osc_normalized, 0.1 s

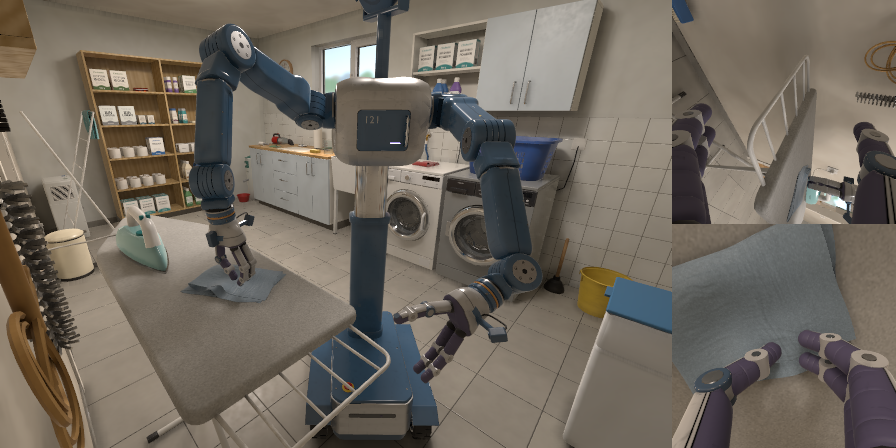R 500 -379 926, -8 8 -99, 49 87 3, 15, tips 0 -11 146, 12 21 147, -12 22 146. L 720 -2 913, 35 -85 -40, 15 -37 92, 126, tips 0 76 146, 12 -74 147, -12 -74 147. Camera 1152 -136 1296, -94 -1 -34, -1 100 0

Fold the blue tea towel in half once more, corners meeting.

[0.001, -0.002, 0.002, 0.000, 0.000, 0.000, 0.76, 0.000, 0.000, 0.000, 0.000, 0.000, 0.000, 0.000, 0.000, 0.000, 0.000, 0.000, 0.000, 0.000, 0.000, 0.000, -1.00, 0.000, 0.000, 0.000, 0.000, 0.000, 0.000, 0.000, 0.000, 0.000]
